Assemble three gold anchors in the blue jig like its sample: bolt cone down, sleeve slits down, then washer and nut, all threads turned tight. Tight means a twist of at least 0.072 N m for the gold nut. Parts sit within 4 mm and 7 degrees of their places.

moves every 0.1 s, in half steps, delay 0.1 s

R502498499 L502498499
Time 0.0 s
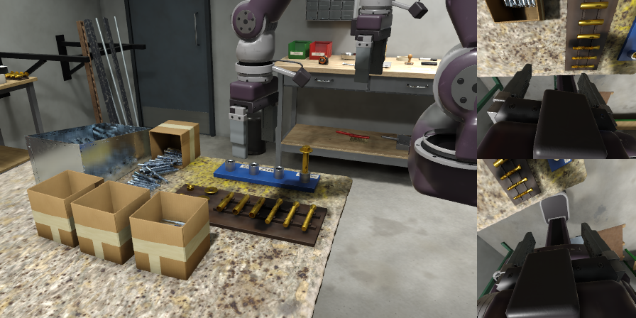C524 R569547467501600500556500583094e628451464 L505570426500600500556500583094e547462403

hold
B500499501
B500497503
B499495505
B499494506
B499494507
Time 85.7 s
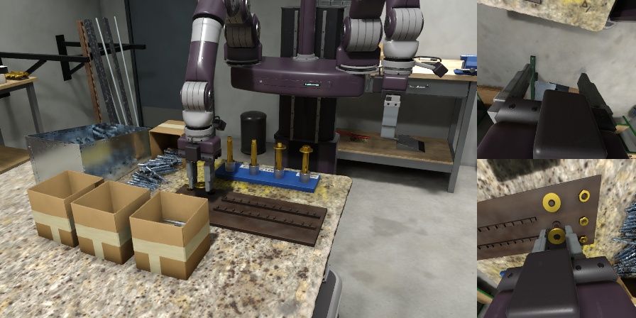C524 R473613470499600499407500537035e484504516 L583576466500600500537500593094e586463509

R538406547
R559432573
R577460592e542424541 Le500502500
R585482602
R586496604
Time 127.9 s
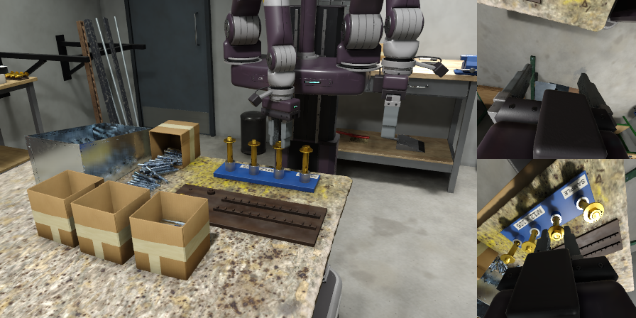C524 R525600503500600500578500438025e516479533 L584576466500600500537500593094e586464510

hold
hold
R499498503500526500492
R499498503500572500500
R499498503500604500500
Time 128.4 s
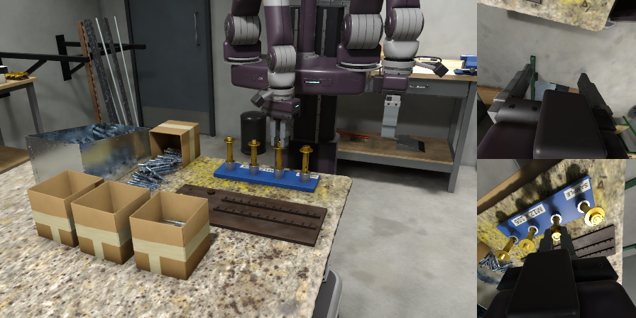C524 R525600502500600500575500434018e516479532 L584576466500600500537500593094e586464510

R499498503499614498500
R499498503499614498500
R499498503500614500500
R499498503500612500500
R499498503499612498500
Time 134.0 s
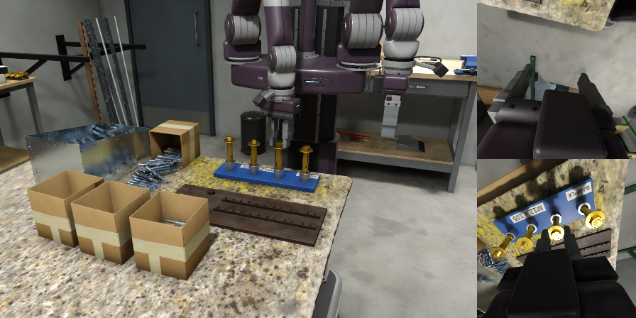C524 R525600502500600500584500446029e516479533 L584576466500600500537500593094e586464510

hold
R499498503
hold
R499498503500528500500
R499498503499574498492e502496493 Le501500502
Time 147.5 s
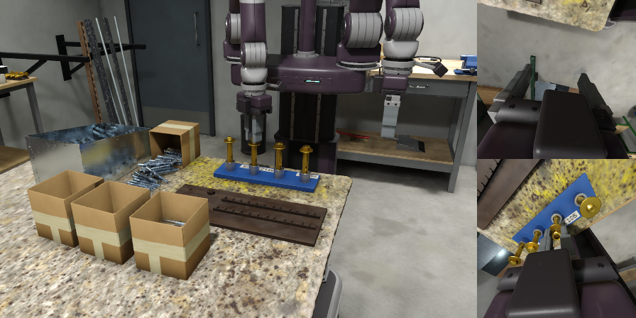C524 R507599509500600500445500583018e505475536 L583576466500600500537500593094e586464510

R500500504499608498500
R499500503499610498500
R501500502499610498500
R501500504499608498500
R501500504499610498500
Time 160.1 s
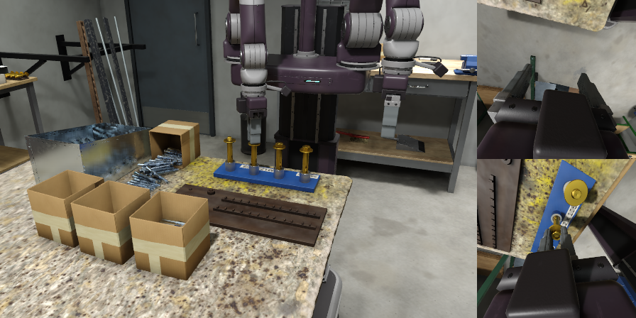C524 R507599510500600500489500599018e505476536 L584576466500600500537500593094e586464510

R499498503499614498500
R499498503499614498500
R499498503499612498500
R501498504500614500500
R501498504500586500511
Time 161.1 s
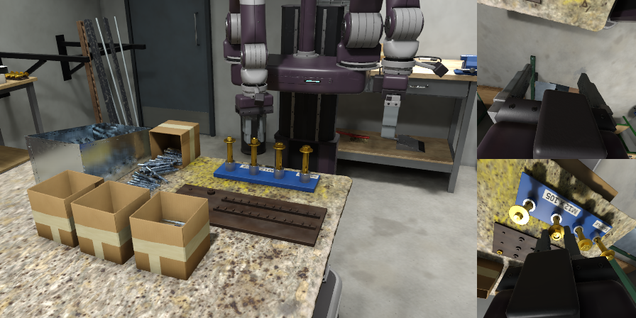C524 R507599510500600500595500532029e505476536 L584576466500600500537500593094e586464510

R499498503500396500500
R501500502500388500500
R501500502498386501500
R499498503498384501500
R500498504500386500500
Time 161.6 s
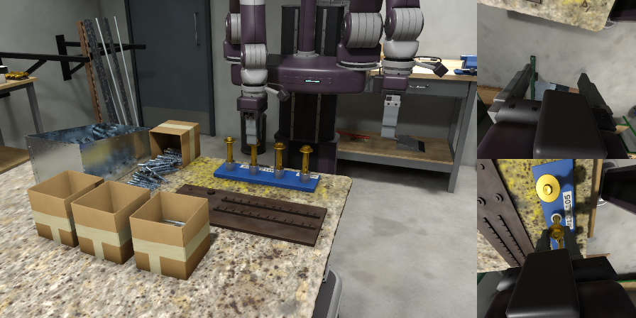C524 R507600509500600500525501597029e505476536 L584576466500600500537500593094e586465510

R500498504501388502500
R499498503501388502500
R499498503500386500500
R499500503500386500500
R499500503501386502500
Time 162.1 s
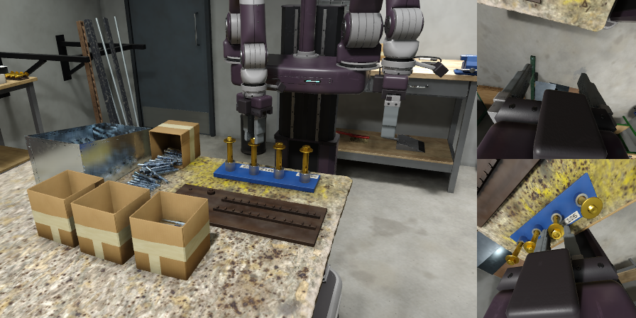C524 R507599510500600500425500566029e505476536 L584576466500600500537500593094e586465510

R499498503501388502500
R499498503500388500500
R499498503500388500500
R499498503499388503500
R499498503499386503500
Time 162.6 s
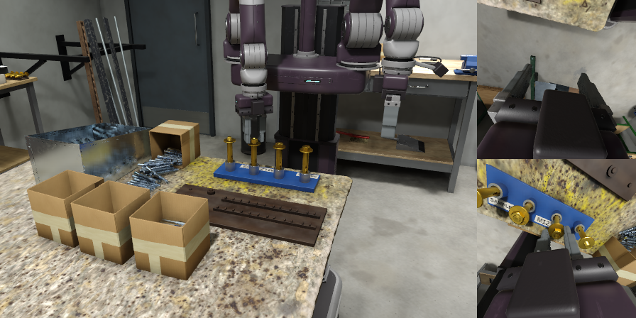C524 R507599510500600500406500465029e505476536 L584576466500600500537500593094e586465510

R501500502500386500500
R501500502500386500500
R499498503499386503500
R499498503499388503500
R499498503500386500500
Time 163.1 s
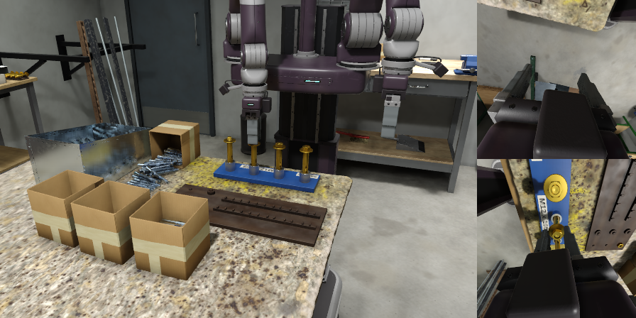C524 R507599510500600500488500401029e505476536 L584576466500600500537500593094e586465510

R499498503500386500500
R499498503500386500500
R499498503498414501484
R499500503498460501500
hold
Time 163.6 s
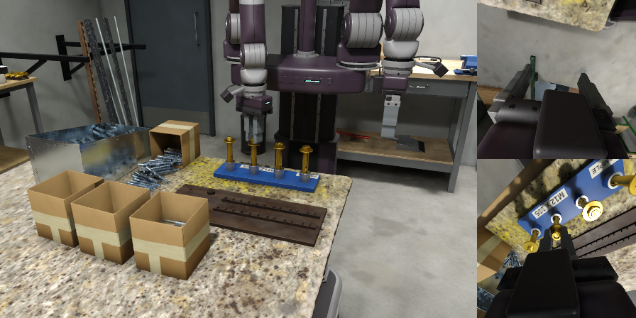C524 R507599510500600500573500431019e505476536 L584576466500600500537500593094e586465510

hold
R499500503500526500492
R499500503500572500500
R499500503500604500500
R499500503499614498500e501498491 Le501500502
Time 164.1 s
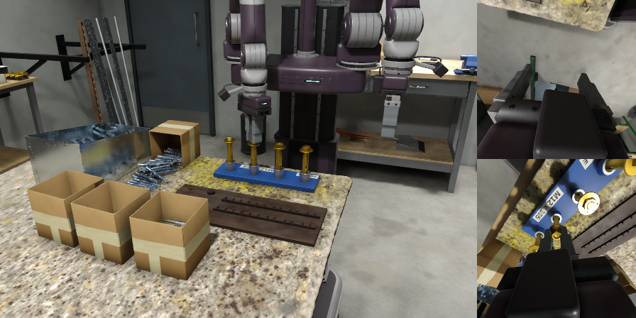C524 R507599510500600500545500410018e505476536 L584576466500600500537500593094e586465510

R499500503499614498500
R499500503501612497500
R499500503501612497500
R499500503500614500500
R501500504500614500500
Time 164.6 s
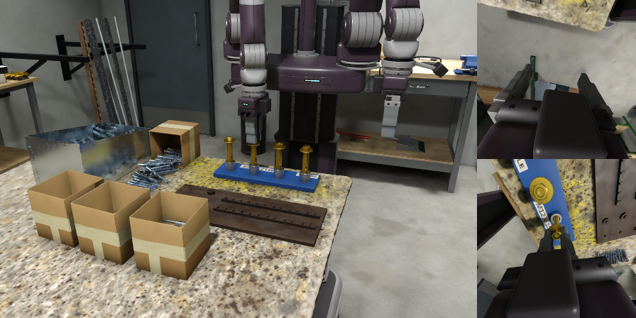C524 R507599509500600500441500419018e505476535 L584576466500600500537500593094e586465510

R501500504499612498500
R499500503499614498500
R499500503501614497500
R499500503501612497500
R499500503499612498500
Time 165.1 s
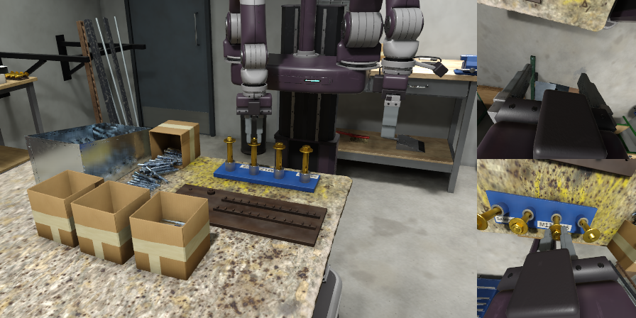C524 R507600509500600500401500515018e505476535 L584576466500600500537500593094e586465510

R500500504499614498500
R501500504499614498500
R501500502499614498500
R501500502499614498500
R501500502499614498500
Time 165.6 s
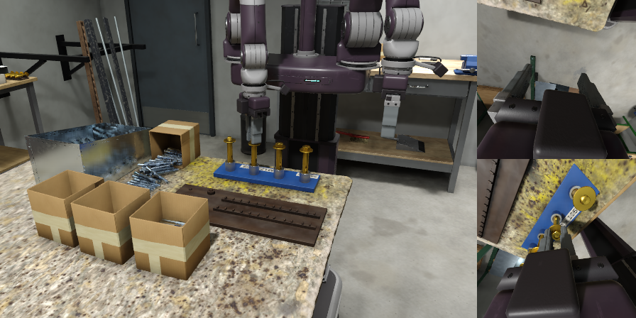C524 R507600510500600500467500595018e505476535 L583576466500600500537500593094e586465510

R501500502499614498500
R499500503499614498500
R499500503499612498500
R501500502499614498500
R501500502500614500500
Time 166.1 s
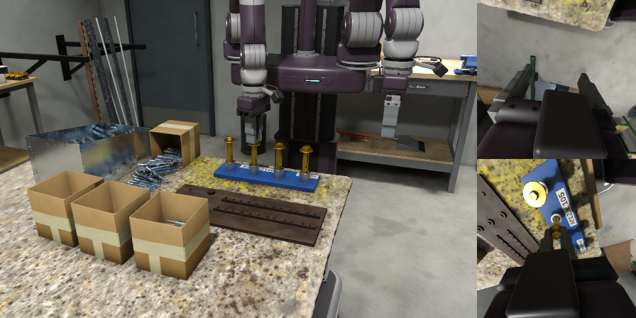C524 R507600510500600500569500573018e505476535 L584576466500600500537500593094e586465510

R499498503500588500500
R499498503500540500500
hold
hold
hold
hold
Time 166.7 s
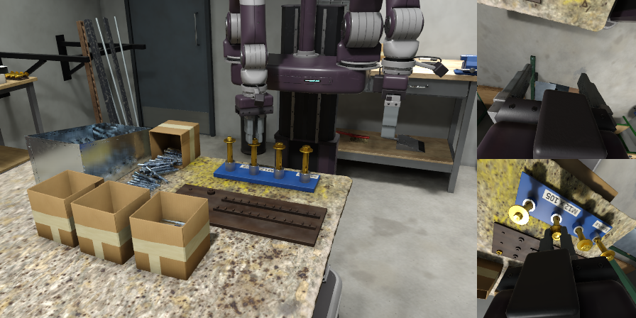C524 R507600510500600500595500530018e505476535 L584576466500600500537500593094e586465510

hold
hold
hold
R500498504500500500511
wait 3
R499500503498474501500
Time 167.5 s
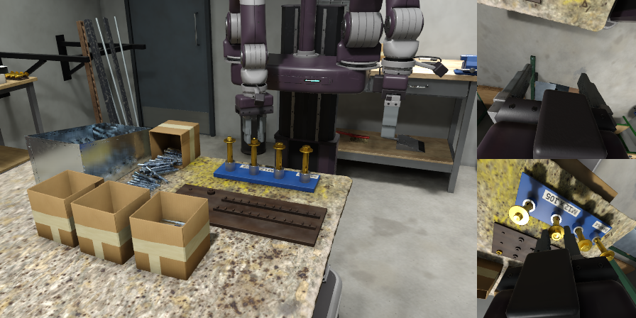C524 R507600510500600500595500530029e505476535 L584576466500600500537500593094e586465510

R499500503498428501500
R499498503500396500500
R499498503500388500500
R499498503500386500500
R499498503501386502500
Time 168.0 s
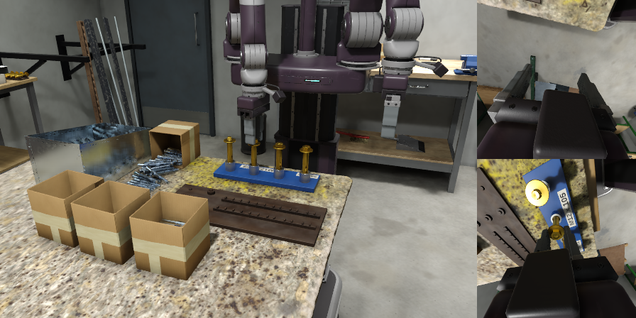C524 R507600510500600500545500589029e505476535 L584576466500600500537500593094e586465510

R499498503501388502500
R499500503500386500500
R499500503500386500500
R499498503500388500500
R499498503500388500500
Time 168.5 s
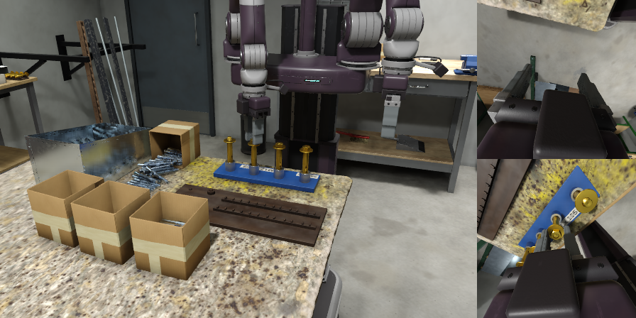C524 R507600510500600500442500581029e505476535 L584576466500600500537500593094e586465510

R499498503499386503500
R499498503499386503500
R501498502501386502500
R499500503501386502500
R499500503500388500500
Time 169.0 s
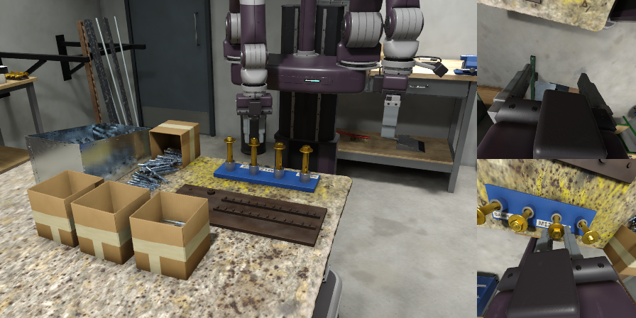C524 R507600510500600500401500486029e505476535 L584576466500600500537500593094e586465510

R499498503500386500500
R499498503501386502500
R500498504501388502500
R500498504500388500500
R499500503498386501500
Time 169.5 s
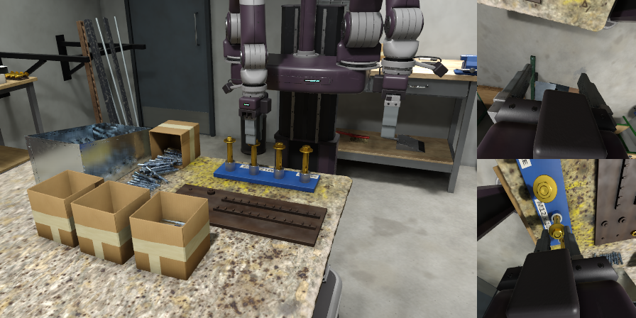C524 R507600510500600500467500406029e505476535 L584576466500600500537500593094e586465510

R499500503498386501500
R499498503501388502500
R499498503501386502500
R501498502500414500484
R501498502498458501500
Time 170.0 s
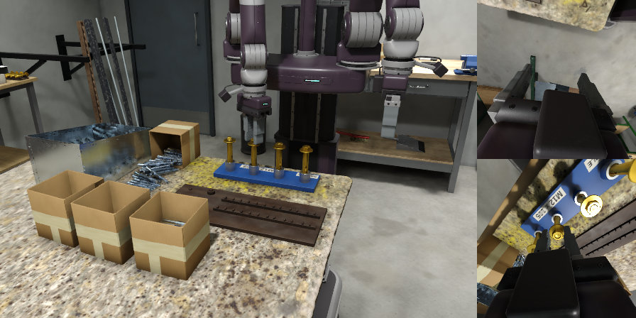C524 R507600510500600501566501425027e505476535 L584576466500600500537500593094e586465510

hold
hold
R499498503499528498492
R499498503499574498500
R499500503499602498500
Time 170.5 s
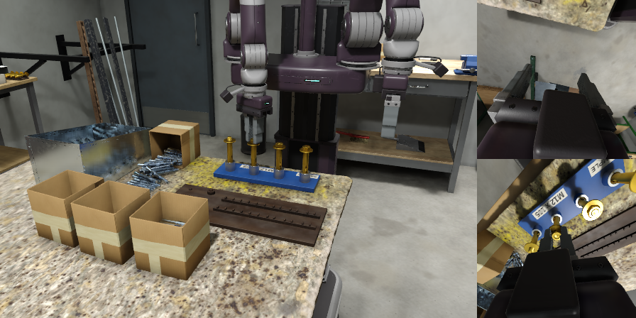C524 R507600510500600500561500421018e505476535 L584576466500600500537500593094e586465510

R499500503500612500500
R499500503500614500500
R499500503500614500500
R499500503501612497500
R497498503501612497500
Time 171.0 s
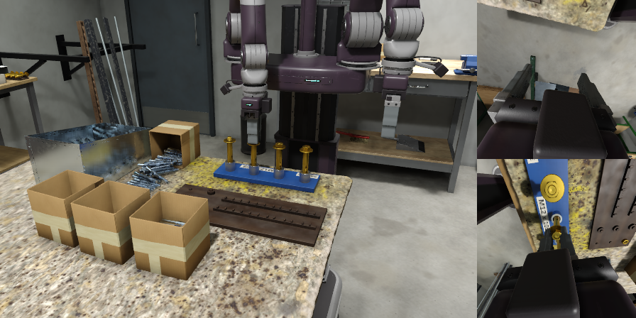C524 R508600510500600500460500408018e505476535 L584576466500600500537500593094e586465510

R497498503500614500500
R499500503500614500500
R499500503500614500500
R499500503499614498500
R499498503499614498500
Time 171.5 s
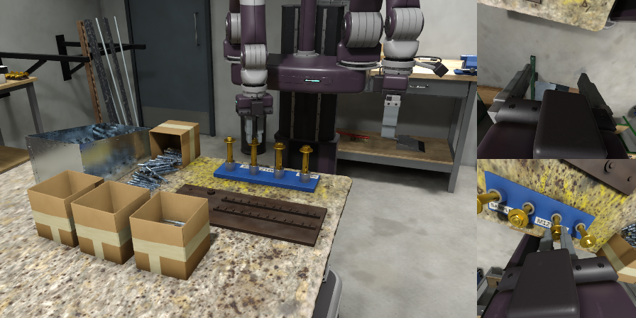C524 R507600510500600500400500493018e505476535 L584576466500600500537500593094e586465510

R499498503499614498500
R499500503499612498500
R499498503500614500500
R499498503500614500500
R499498503499612498500
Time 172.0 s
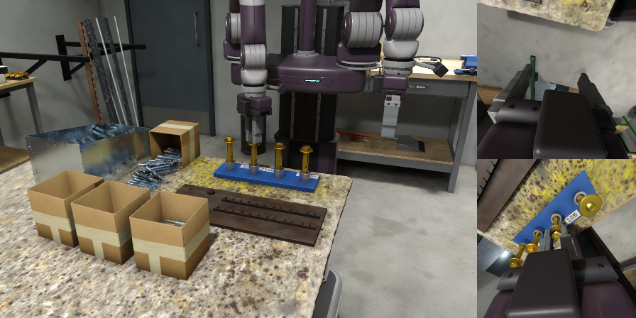C524 R507600510500600500448500585018e505476535 L584576466500600500537500593094e586465510

R499498503499614498500
R499498503499614498500
R499498503500614500500
R499498503500614500500
R499498503500612500500
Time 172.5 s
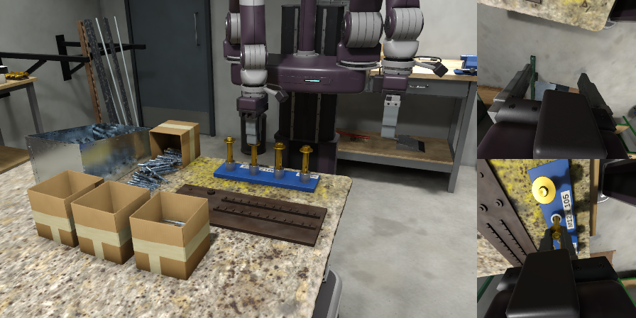C524 R507600510500600500552500586018e505476535 L584576466500600500537500593094e586465510

R499498503499614498500
R499498503499590498511
R500498504500542500500
hold
hold
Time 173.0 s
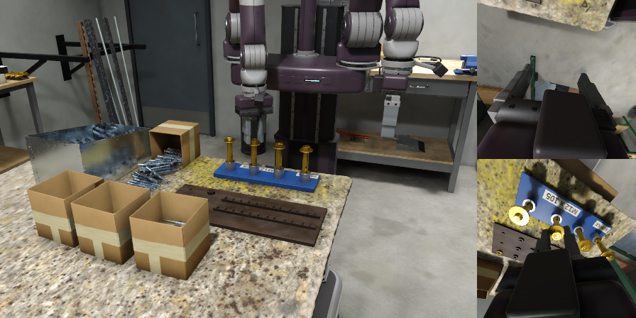C524 R507600510500600500596500529029e505476536 L583576466500600500537500593094e586465510

R499500503500474500500
R498500501500428500500
R499498503500396500500
R499498503500388500500
R499498503498386501500
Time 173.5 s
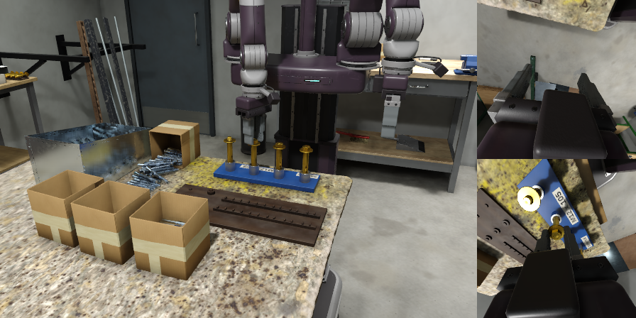C524 R507600510500600500564500577029e505476536 L583576466500600500537500593094e586465510

R499498503498386501500
R499498503501386502500
R499500503501386502500
R501500502500386500500
R499498503500386500500
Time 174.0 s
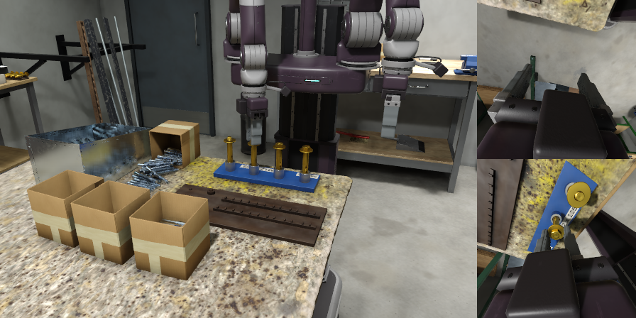C524 R507600510500600500461500592029e505476536 L584576466500600500537500593094e586465510

R499498503501388502500
R500498504501388502500
R499498503500386500500
R499498503498386501500
R499500503498386501500
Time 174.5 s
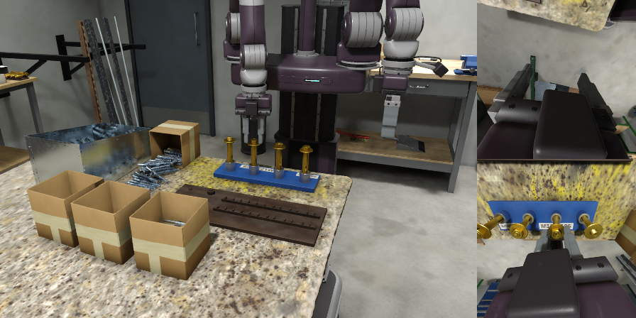C524 R507600510500600500400500508029e505476536 L584576466500600500537500593094e586465510

R499500503501386502500
R499498503501386502500
R501498502501388502500
R501498502500388500500
R499498503498388501500
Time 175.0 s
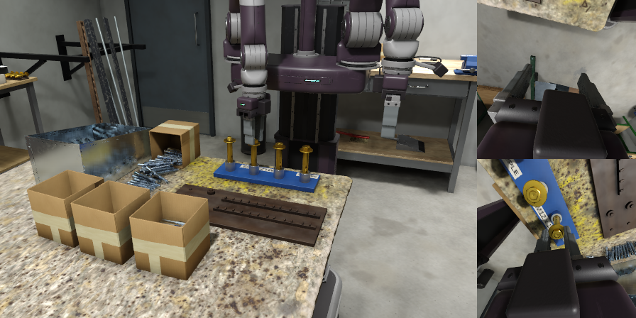C524 R507600510500600500447500415029e505476536 L584576466500600500537500593094e586465510

R499498503498386501500
R499498503501386502500
R499500503501386502500
R499500503498388501500
R499498503498414501500
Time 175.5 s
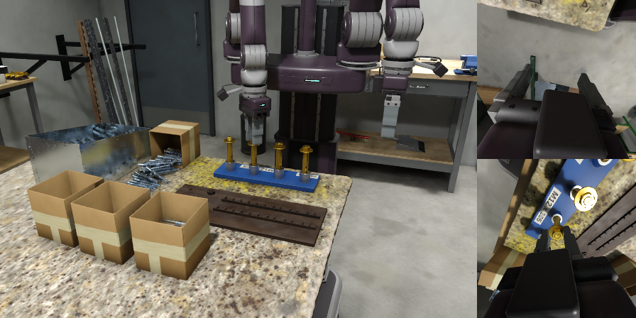C524 R507600510500600500551500414029e505477536 L584576466500600500537500593094e586465510

R499498503500460500500
R499498503500490500500
hold
hold
R501500502500500500484
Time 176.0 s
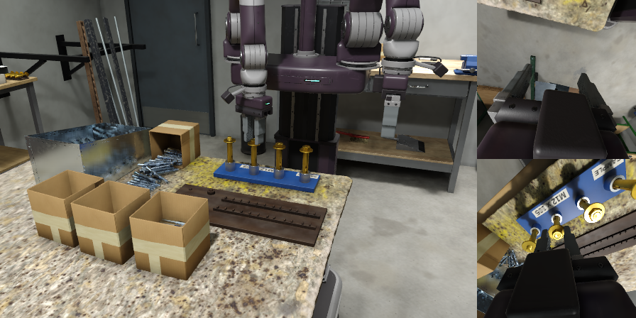C524 R507600510500600500574500432029e505476536 L584576466500600500537500593094e586465510

hold
R499498503
hold
R499498503500526500492
R499498503499574498500
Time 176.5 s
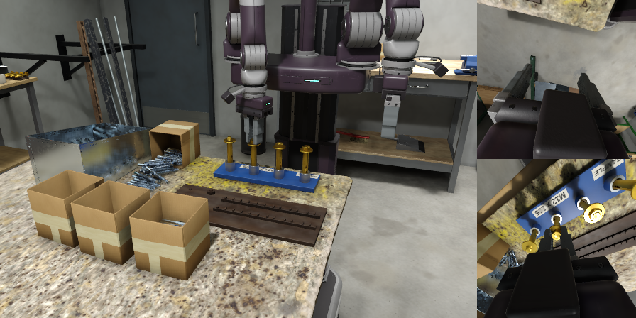C524 R507600510500600500572500430018e505476536 L584576466500600500537500593094e586465510

R499498503499604498500
R499498503500612500500
R499498503500612500500
R499498503500614500500
R499498503500614500500
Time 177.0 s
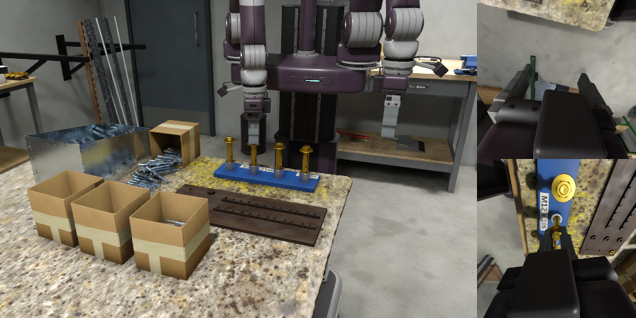C524 R507600510500600500481500402018e505476536 L584576466500600500537500593094e586465510

R499498503499614498500
R499498503499614498500
R499498503500614500500
R499498503500614500500
R499498503499614498500e500498494 Le501500502
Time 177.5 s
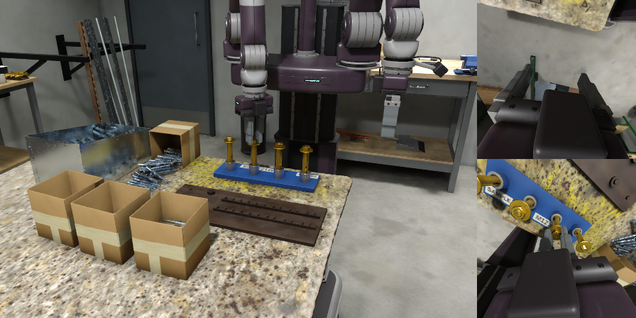C524 R507600510500600500404500471018e505477536 L584576466500600500537500593094e586465510

R499498503499614498500
R499498503500612500500
R499498503500614500500
R499498503499614498500
R499498503499614498500
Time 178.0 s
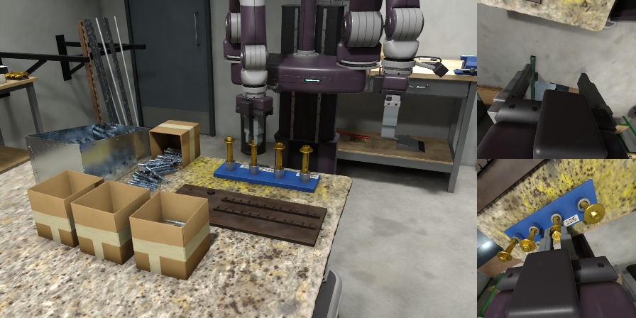C524 R507600510500600500430500572018e505476535 L584576466500600500537500593094e586465510

R499498503499614498500
R499498503499614498500
R499498503500612500500
R500498504500614500500
R500498504499614498500
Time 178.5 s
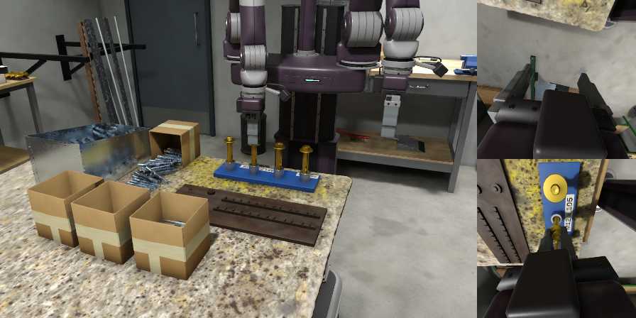C524 R507600510500600500531500595018e505476535 L584576466500600500537500593094e586465510

R499498503499614498500
R499498503501614497500
R499498503500588500500
R499498503500544500500
R499498503500512500490
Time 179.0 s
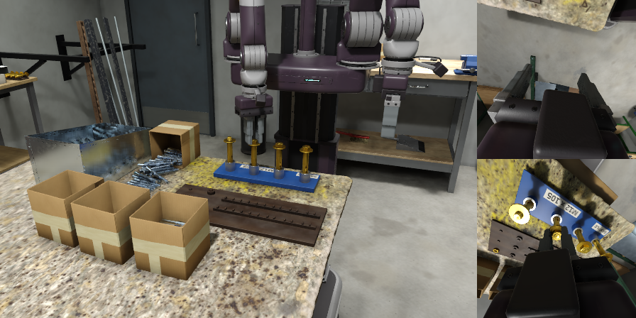C524 R507600510500600500595500532020e505476535 L584576466500600500537500593094e586465510

R499498503500502500490
R499498503500502500490
hold
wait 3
R500498504500500500514
hold
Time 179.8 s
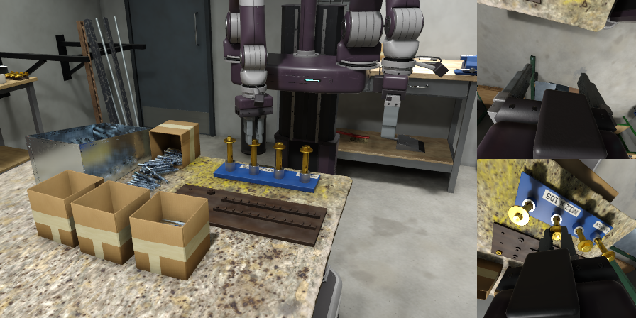C524 R507600510500600500595500530020e505476535 L584576466500600500537500593094e586465510

hold
hold
R499494503
R499482503
R498470501
R498462501500498500500
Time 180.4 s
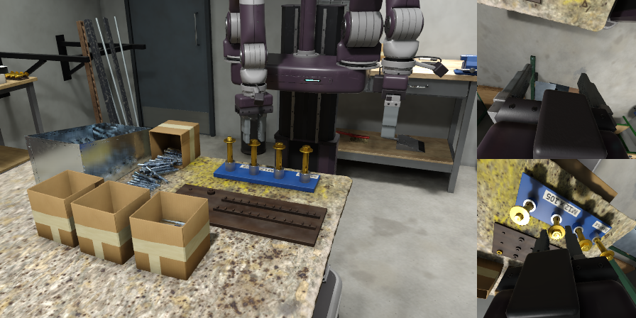C524 R507599510500600500595500530034e505475536 L584576466500600500537500593094e586465510

R489466494500484500500
R473482481500462500500
R454494465500438500500
R437498450501414502500
R424498440499398503500
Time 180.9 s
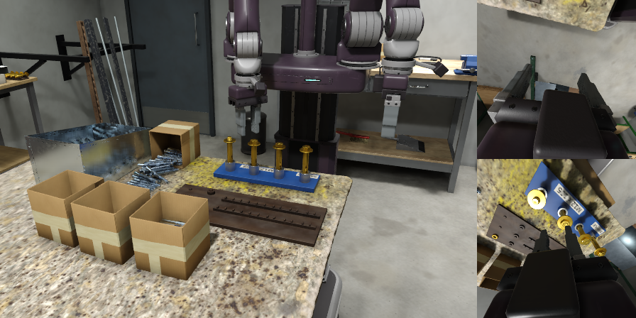C524 R502592505501600500583499555034e501472538 L584576466499600500537500593094e586465510

R421498437499392503500
R422496438499390503500
R421496437499388503500
R420498435499388503500
R420502435499388503500
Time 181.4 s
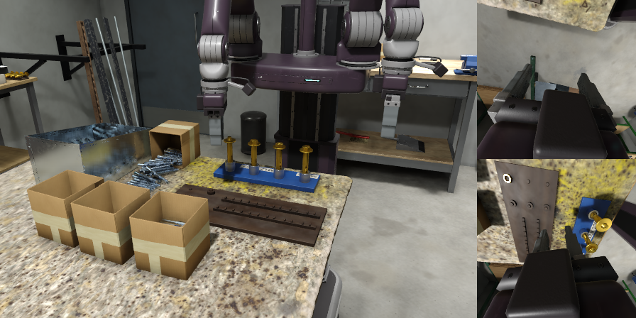C524 R481592487500600500496500600034e489479530 L583576466500600500537501593094e586465510

R420516435499390503500
R422538434499390503500
R430560442498400501500
R440578451498416501500
R458574465499442503500
